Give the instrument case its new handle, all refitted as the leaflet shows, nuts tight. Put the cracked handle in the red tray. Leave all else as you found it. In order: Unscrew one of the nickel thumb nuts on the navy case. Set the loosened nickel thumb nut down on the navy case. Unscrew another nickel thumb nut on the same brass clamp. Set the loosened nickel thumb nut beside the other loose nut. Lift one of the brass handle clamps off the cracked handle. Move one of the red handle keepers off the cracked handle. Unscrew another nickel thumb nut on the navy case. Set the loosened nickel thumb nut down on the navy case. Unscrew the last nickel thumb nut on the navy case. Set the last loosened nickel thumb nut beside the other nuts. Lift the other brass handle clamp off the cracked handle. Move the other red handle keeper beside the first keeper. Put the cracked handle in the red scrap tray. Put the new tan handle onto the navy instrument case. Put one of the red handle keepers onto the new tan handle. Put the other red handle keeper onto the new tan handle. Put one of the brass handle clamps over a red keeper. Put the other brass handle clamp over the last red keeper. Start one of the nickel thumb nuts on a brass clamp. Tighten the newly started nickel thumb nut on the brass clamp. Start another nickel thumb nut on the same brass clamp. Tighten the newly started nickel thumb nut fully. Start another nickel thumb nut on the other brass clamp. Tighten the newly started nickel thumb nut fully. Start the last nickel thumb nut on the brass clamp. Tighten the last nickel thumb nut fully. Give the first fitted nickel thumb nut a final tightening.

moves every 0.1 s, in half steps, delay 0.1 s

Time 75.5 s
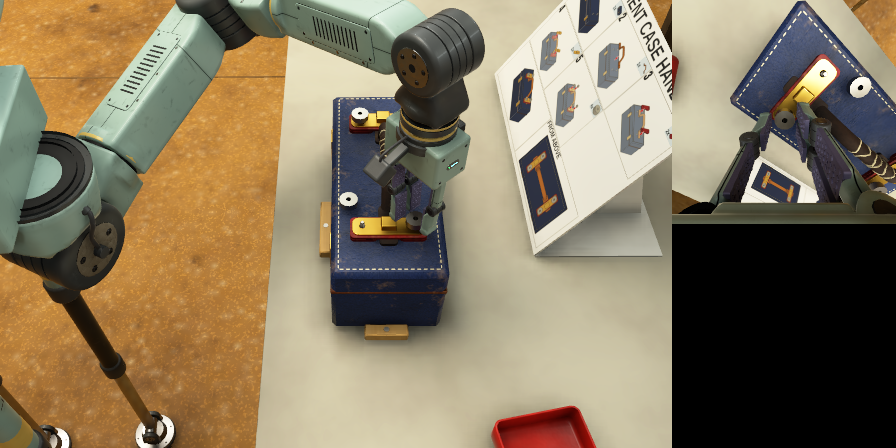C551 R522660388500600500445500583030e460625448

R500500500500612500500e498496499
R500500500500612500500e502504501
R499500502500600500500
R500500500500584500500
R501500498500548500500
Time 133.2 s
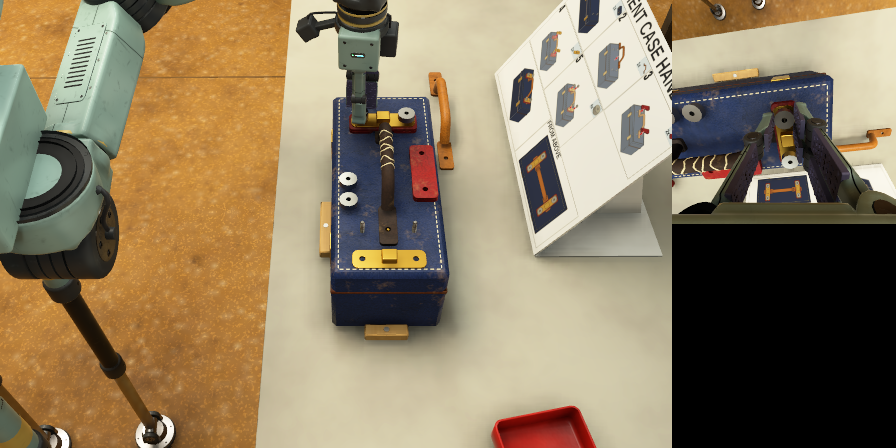C551 R505660438500600500508500600023e423628462

R502500501500396500500
R502500501500390500500e484458485
R502500501500390500500e489472488
R502500501500390500500e495488494
R502500501500390500500e498498499
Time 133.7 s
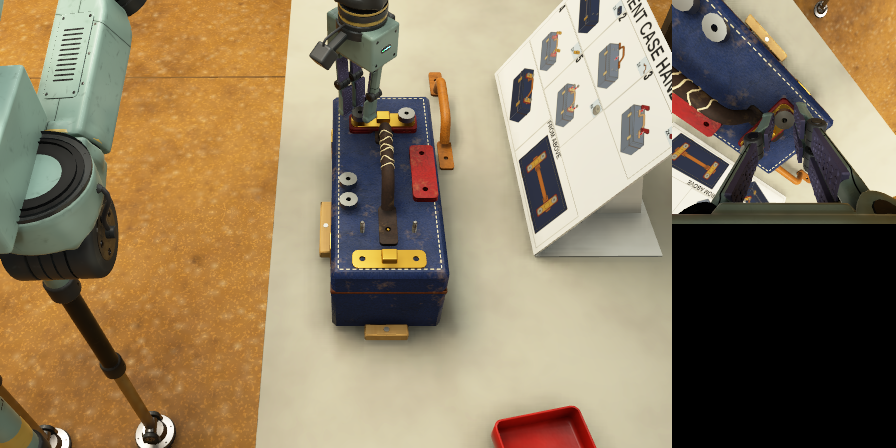C551 R505660439500600500423500564023e420619459

R502500501500390500500e498498499
R502500501500390500500e499502502
R502500501500390500500e498498499
R502500501500390500500e500500500
R502500501500388500500e498498499
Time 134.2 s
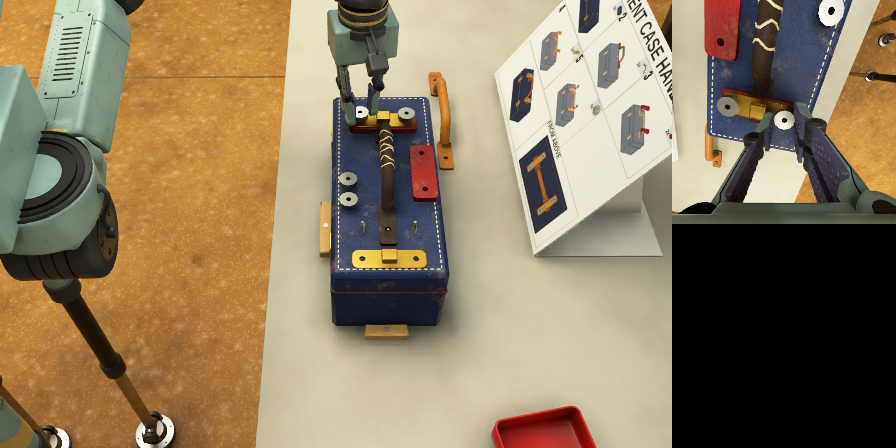C551 R505660439500600499405500468023e420619459

R501500502502388501500e501508504
R499500502502388501500e498500499
R500500500501390498500e500502500
R500500500501386498500e496496499
R500500500500388500500e499502502
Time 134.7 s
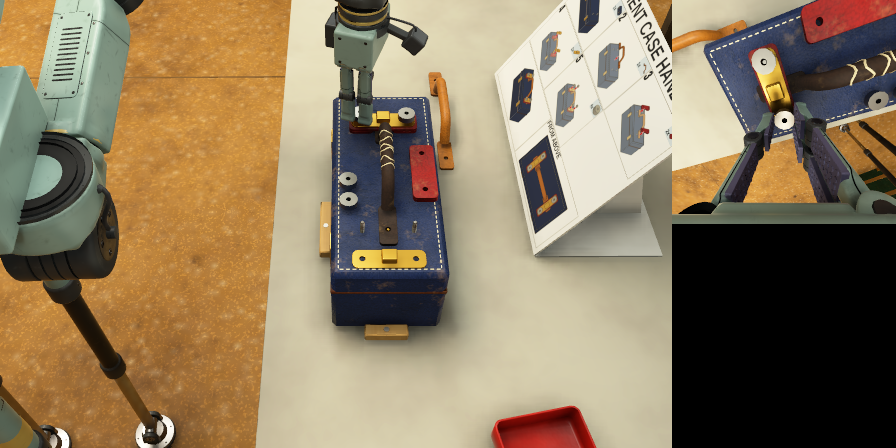C551 R505660439500600500478500402023e420619459

R499500502500388500500e500500500
R500500500500390500500e502504501
R500500500500388500500e501498498
R500500500500388500500e502500501
R500500500500390500500e501496498
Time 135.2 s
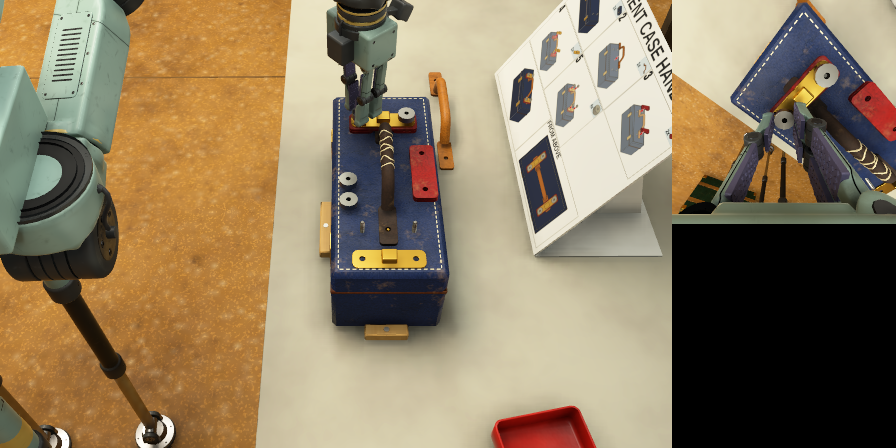C551 R505660439500600500572500431022e419619459

R500500500500388500500e502500501
R500500500500388500500e503508503
R500500500500388500500e502500501
R500500500500386500500e499492496
R502500501500388500500e499492496
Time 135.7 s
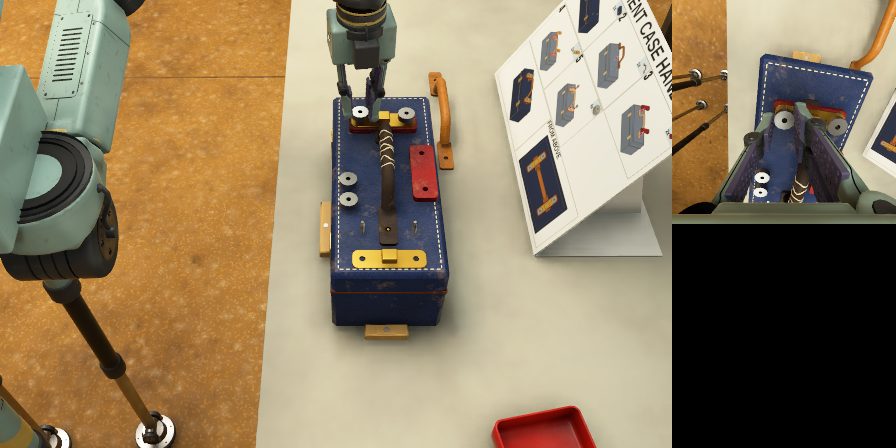C551 R505660439500600500597500525022e419619459

R502500501500402500500e502498499
R502500501500418500510e501496498
R502500501500452500507
R500500500500482500500
R500500500500498500500
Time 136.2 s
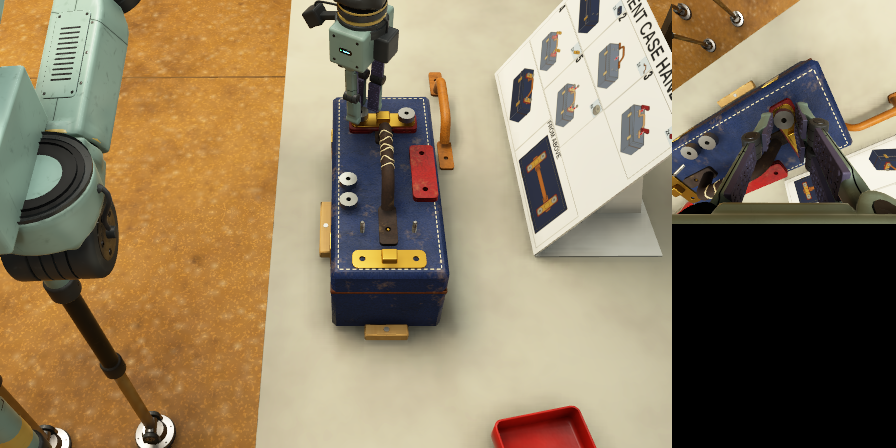C551 R505660439500600500549500587029e419618458

R500500500500506500500
R500500500500534500500
R500500500500566500500
R500500500500590500500
R500500500500604500500
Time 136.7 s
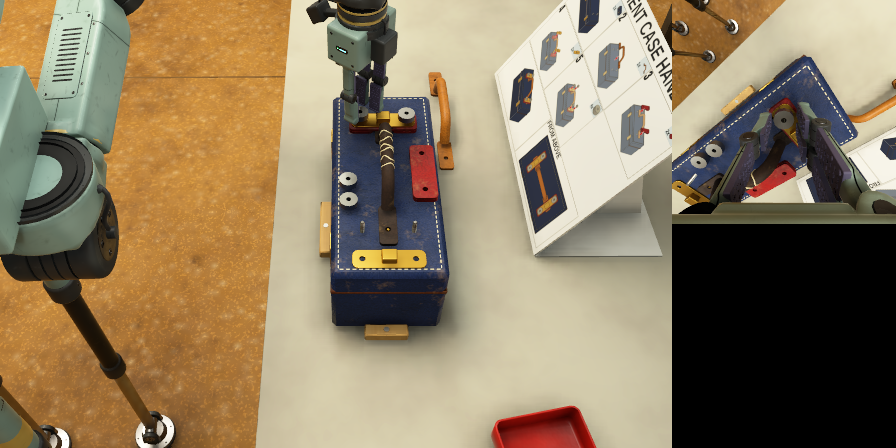C551 R505660439500600500568500573030e420620459

R500502500500610500500e507516506
R500502500500614500500
R498502501502612501500e500500500
R499502502500610500500e500502500
R500500500500610500500e497492497
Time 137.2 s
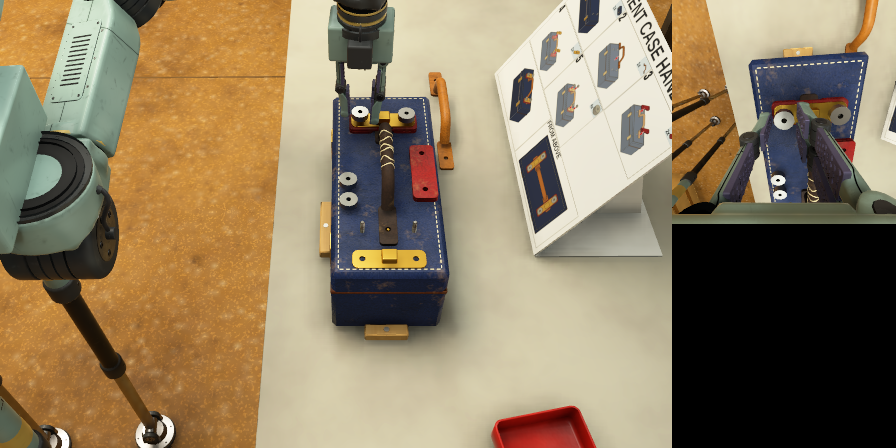C551 R505660439500600500598500482030e422625461

R502500501500610500500
R500500500500612500500e498494499
R500500500500612500500
R500498500500612500500e497492497
R502500501500610500500e498500499
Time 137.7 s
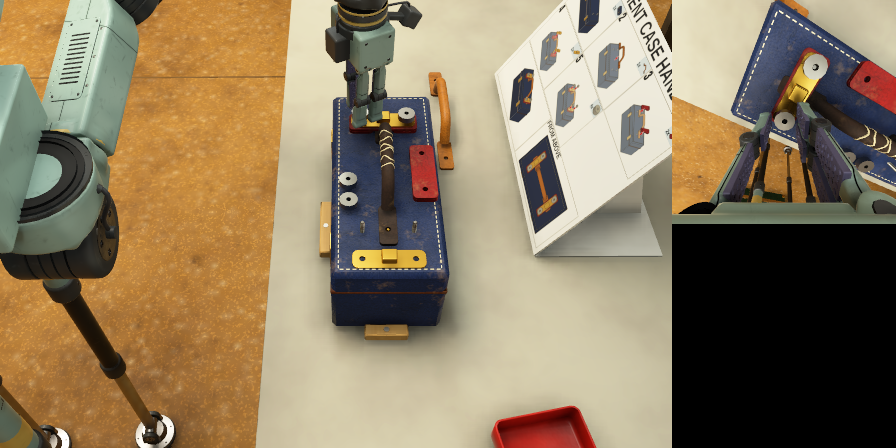C551 R505660439500600500536500407030e422625461

R502500501500610500500e496496499
R500500500500612500500e501506502
R500500500500612500500e496494499
R501500498500612500500e500500500
R500500500500610500500e499494498
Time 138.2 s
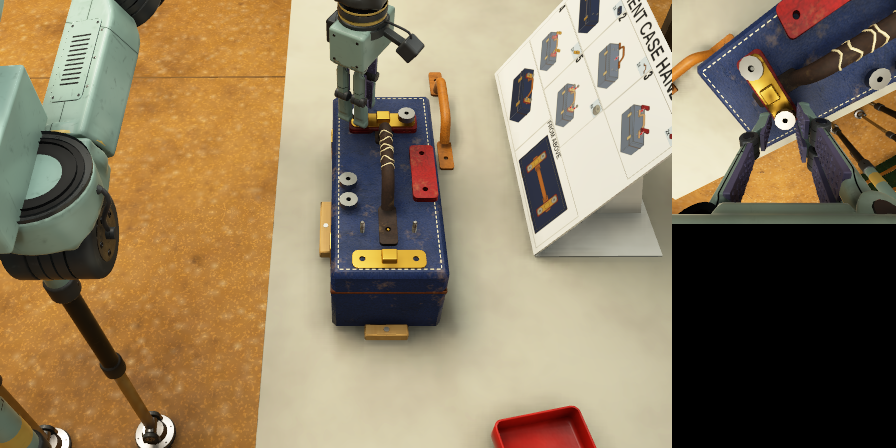C551 R506660439500600500438500421030e422624461

R500500500500612500500e501508502
R500500500500612500500e502502501
R501502498500610500500e502502501
R500500500500612500500e498498499
R500500500500612500500e500500500
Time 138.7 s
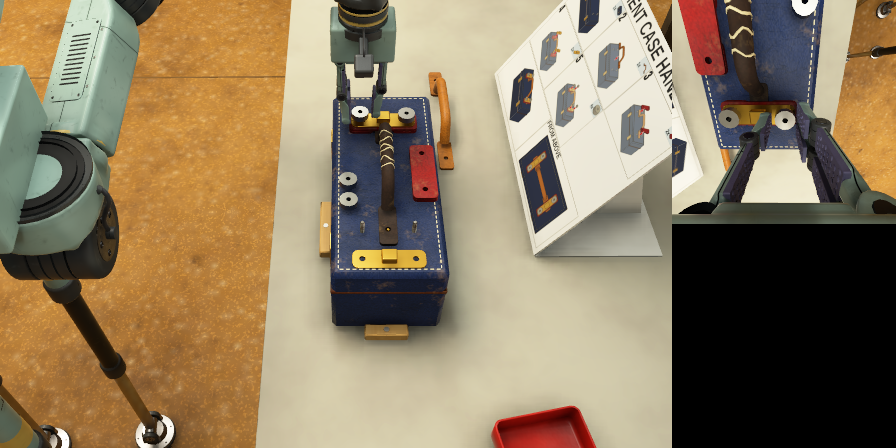C551 R506660439500600500401500511030e422625461

R500500500500612500500e498498499
R501500498500612500500e500500500
R498500499500612500500e504504501
R498500499500608500500e500500500
R500500500500598500500
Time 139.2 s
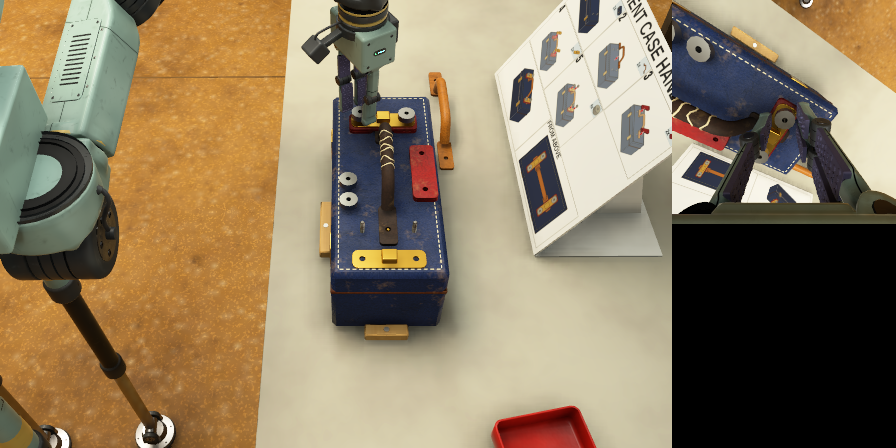C551 R505660439500600500459500591030e422625461

R500500500500582500500
R500500500500550500500
hold
hold
R500500500500500500488
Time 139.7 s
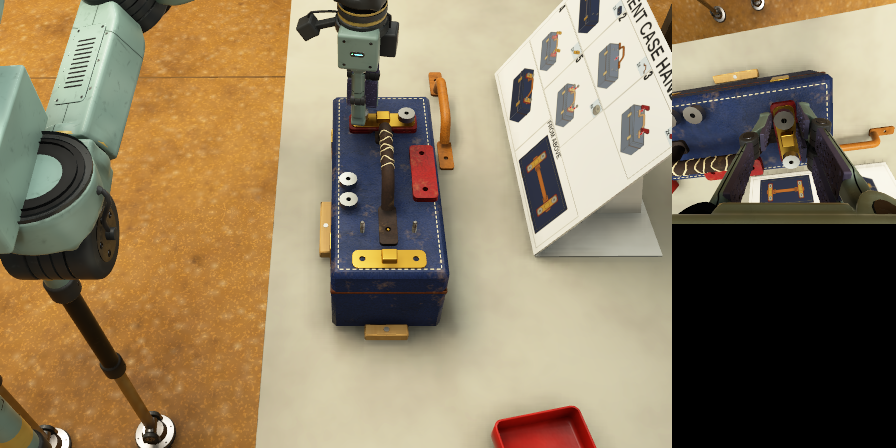C551 R505660439500600500516500599030e423628462

hold
hold
hold
hold
hold
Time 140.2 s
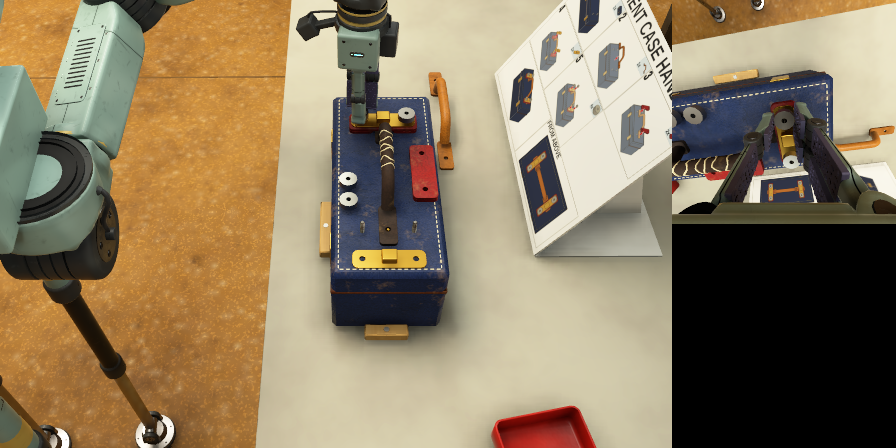C551 R505660439500600500517500599023e423628462

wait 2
R500500500500466500500e493480494
R500500500500430500500
R502500501500408500500
R502500501500398500500
R502500501500390500500
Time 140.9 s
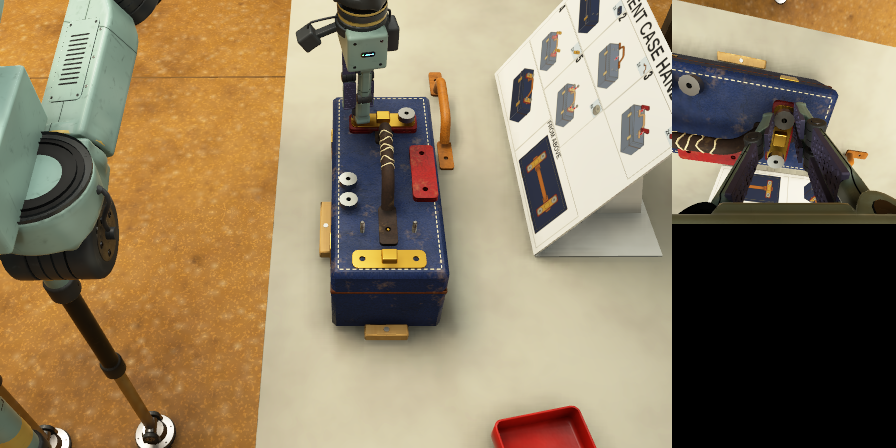C551 R505660439500600500474500597022e421623461

R502500501500388500500e495484494
R502500501500388500500e499492498
R502500501500390500500e502500501
R502500501500388500500e501496498
R502500501500386500500e500502500
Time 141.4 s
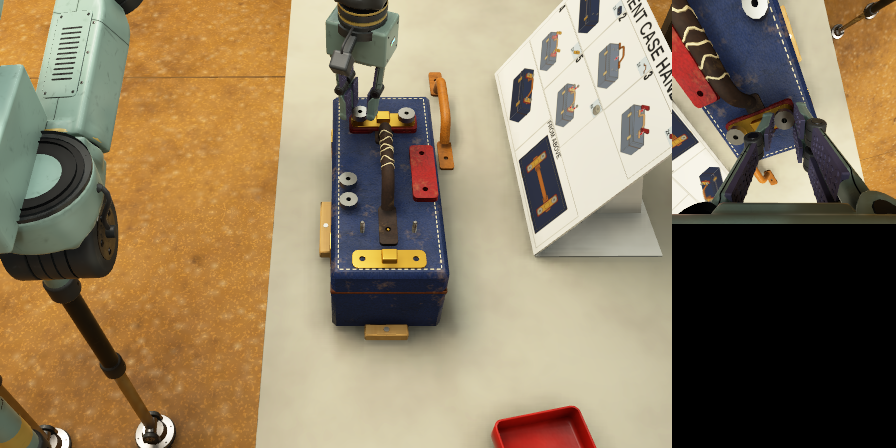C551 R505660439500600500404500529022e420619459

R502500501500388500500e503508503
R502500501500390500500e501504502
R502500501500390500500e500500500
R502500501500390500500e499496498
R502500501500388500500e500502500
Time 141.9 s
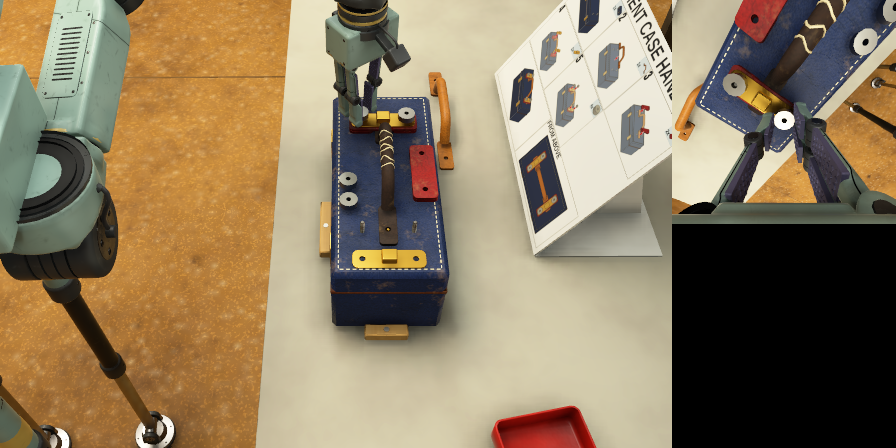C551 R505660439500600500426500433022e420619459

R502500501500390500500e500500500
R502500501500390500500e499502502
R502500501500390500500e498498499
R501500502500390500500e501508502
R501500502502388501500e500500500
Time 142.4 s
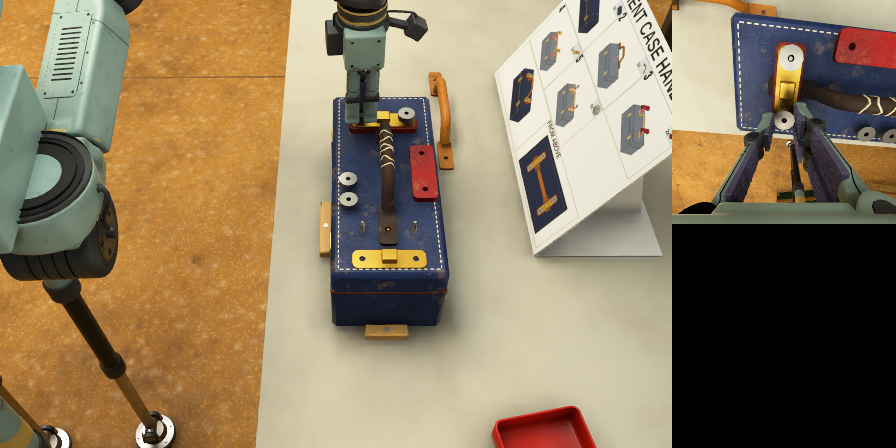C551 R505660439500600500519500402022e419618459

R501500502502390501500e501504502
R500500500502388499500e496494499
R500500500501388498500e498500499
R499500502500386500500e500500500
R500498500500388500500e504506501
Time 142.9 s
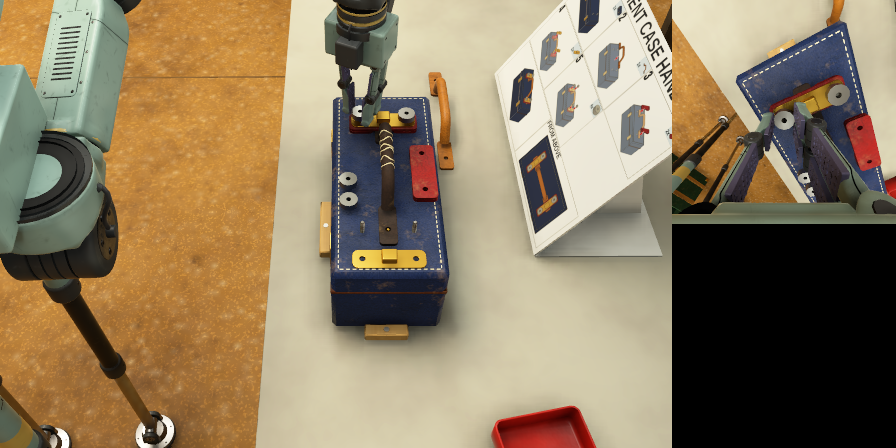C551 R505660439500600500594500465022e419618459

R500498500500388500500e502498499
R500498500500390500500e502500501
R500496500500390500500e502496499
R500496500500400500500e502498499
R500496500500416500500e501496498
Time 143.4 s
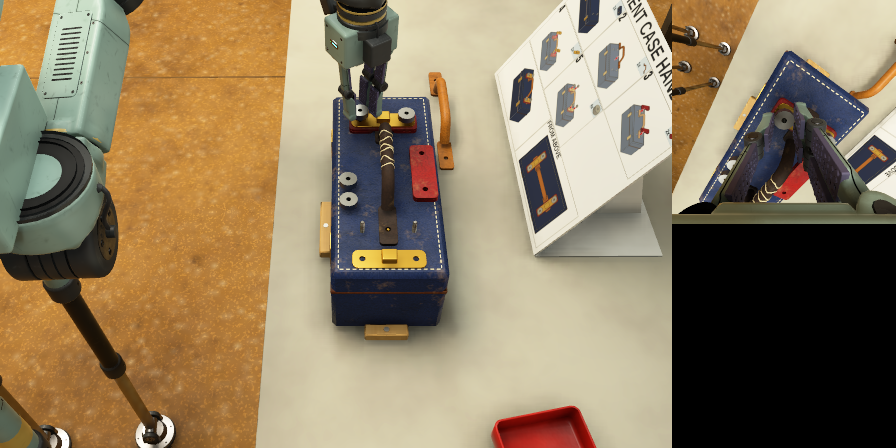C551 R505660439500600500579500562022e419619459

R500498500500452500500
R500500500500482500500
hold
hold
R500494500
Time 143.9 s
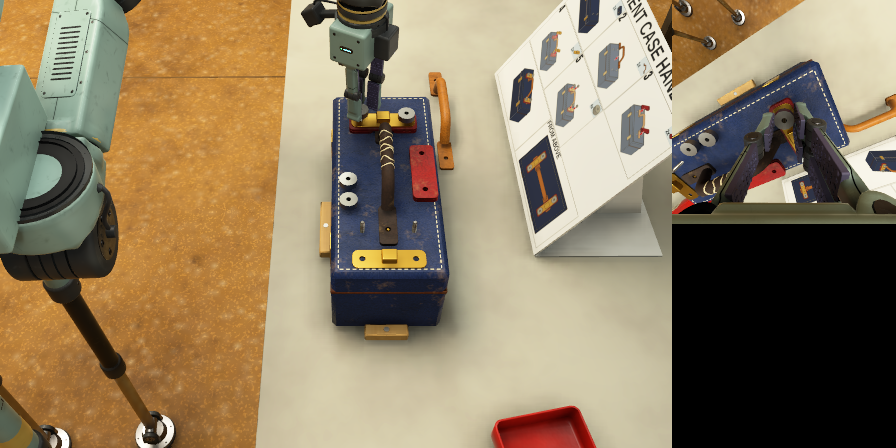C551 R505659439500600500548500587022e419618459

R500488500500502500500
R499476498500514500500
R498466493500534500500
R495474488500564500500
R493488483500590500500
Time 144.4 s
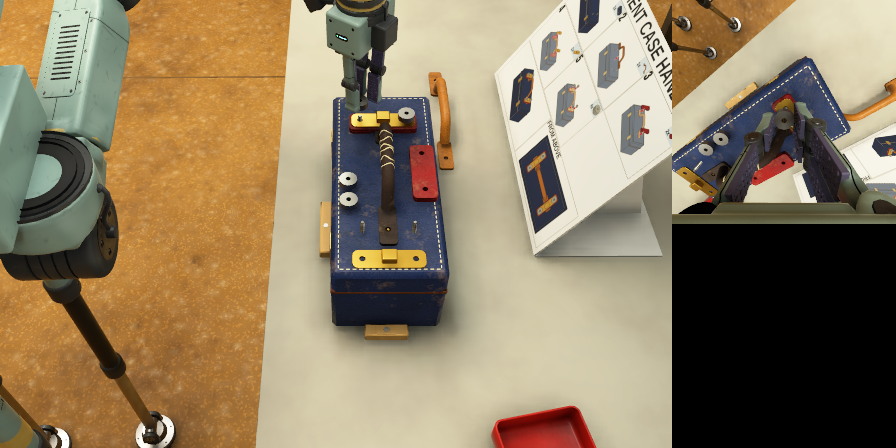C551 R505654438500600500563500577022e420617458

R493498481500604500500
R494500479499610502500e509516505
R492500479501614502500e501496498
R492500479500612500500e498498499
R491500481498612499500e498502501
